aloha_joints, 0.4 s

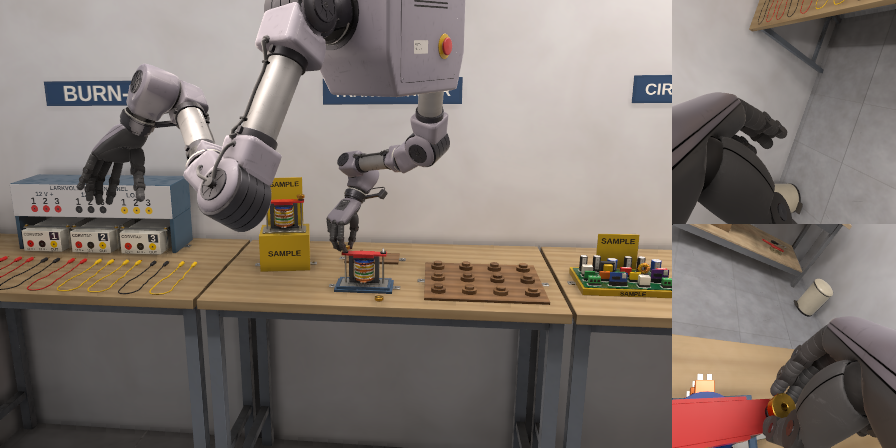R joints 10 23 67 60 -84 -99, 393 -365 120, -1 -1 -100, 9 100 -1, 18, tips 15 30 124, 22 62 125, 5 64 126, -11 40 65, -27 38 59. L joints -10 35 139 14 -100 15, 360 395 414, -16 28 -95, -99 -2 16, 96, tips 15 12 123, 26 -105 124, 5 -106 125, -16 -106 122, -40 -102 103. Torso joints 781. Base. Camera -731 1126 686, 59 -76 -26, -79 -61 -2
[-0.170, 0.604, 2.427, 0.247, -1.753, 0.259, 1.00, 0.015, 0.012, 0.123, 0.026, -0.105, 0.124, 0.005, -0.106, 0.125, -0.016, -0.106, 0.122, -0.040, -0.102, 0.103, 0.171, 0.410, 1.171, 1.046, -1.458, -1.733, 0.18, 0.015, 0.030, 0.124, 0.022, 0.062, 0.125, 0.005, 0.064, 0.126, -0.011, 0.040, 0.065, -0.027, 0.038, 0.059, 0.781, 0.000, 0.000, 0.000]

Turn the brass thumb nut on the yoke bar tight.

[-0.168, 0.602, 2.426, 0.244, -1.753, 0.256, 1.00, 0.015, 0.012, 0.123, 0.026, -0.105, 0.124, 0.005, -0.106, 0.125, -0.016, -0.106, 0.122, -0.040, -0.102, 0.103, -0.143, 0.399, 1.519, 0.846, -0.878, -0.790, 0.01, 0.017, 0.047, 0.120, 0.021, 0.054, 0.123, 0.005, 0.053, 0.122, -0.011, 0.040, 0.060, -0.027, 0.038, 0.056, 0.781, 0.000, 0.000, 0.000]
